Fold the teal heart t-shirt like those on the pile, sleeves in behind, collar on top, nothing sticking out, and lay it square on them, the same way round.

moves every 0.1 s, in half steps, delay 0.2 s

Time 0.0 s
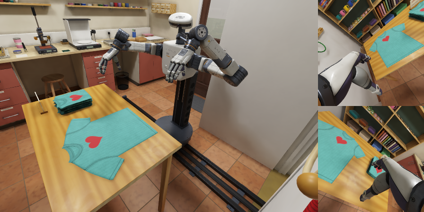C534 R427595489500600500426500433096t515488623i521606624m504606625r487607622l472604602e425575582 L525577434500600500574500567096t515512623i521394624m504394625r487393622l472396602e609579452

hold
B500504500
B500515500
B500530500
B500543500
B500553501
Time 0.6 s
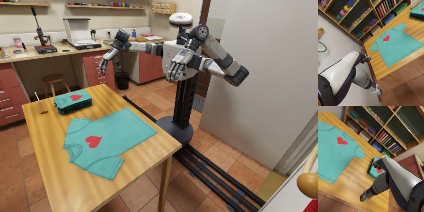C534 R428595487500600500426500433096t515488623i521606624m504606625r487607622l472604602e427575580 L527576432500600499574500567096t515512623i521394624m504394625r487393622l472396602e611579451

B500558501
B500560500
B500556500
B500549500
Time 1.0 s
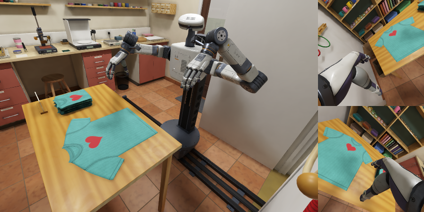C534 R445595468500600500426500433096t515488623i521606624m504606625r487607622l472604602e441575564 L544577414500600500574500567096t515512623i521394624m504394625r487393622l472396602e626579435

B500539500
B500525500
B500511501
B500501507
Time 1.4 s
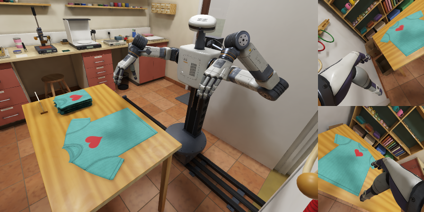C534 R459595453500600500426500433096t515488623i521606624m504606625r487607622l472604602e456575548 L558577399500600500574500567096t515512623i521394624m504394625r487393622l472396602e640579419

B500498518
B500499532
B500501545
B500501557
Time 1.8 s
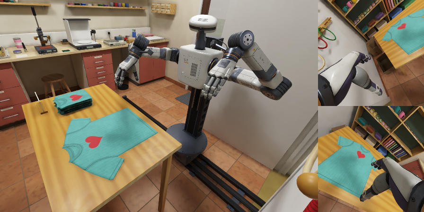C534 R461595451500600500427500431096t515488623i521606624m504606625r487607622l472604602e458575543 L561577399500600500573500569096t515512623i521394624m504394625r487393622l472396602e645579418

B500501565
B500500571
B500500573
B500500574
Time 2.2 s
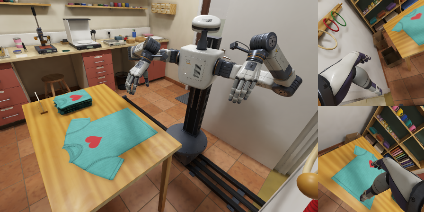C534 R483595428500600500442500419096t515488623i521606624m504606625r487607622l472604602e461575522 L590577396500600500558500581096t515512623i521394624m504394625r487393622l472396602e666579429

B500500571
B500500566
B500500559
B500500549
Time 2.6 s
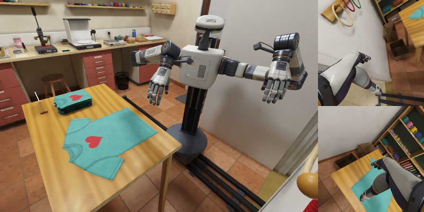C534 R511595409500600500461500408096t515488623i521606624m504606625r487607622l472604602e470575495 L624577400500600500539500592096t515512623i521394624m504394625r487393622l472396602e690579450

B500500537
B500500523
hold
hold
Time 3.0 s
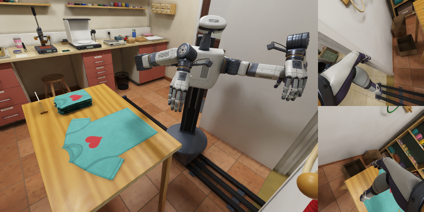C534 R531595400500600500474500404096t515488623i521606624m504606625r487607622l472604602e479575478 L644577407500600500526500596096t515512623i521394624m504394625r487393622l472396602e704579467

hold
hold
hold
hold
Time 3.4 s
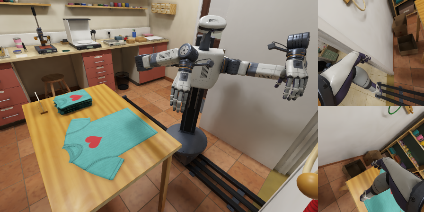C534 R532595400500600500474500403096t515488623i521606624m504606625r487607622l472604602e480575476 L644577407500600500526500597096t515512623i521394624m504394625r487393622l472396602e705579468

R500510500e500510500 L500510500e500510500
R498526499e500526500 L498526499e500526500
R500544500e500542500 L500542500e500540500
R501552498e498548499 L501552498e501548503
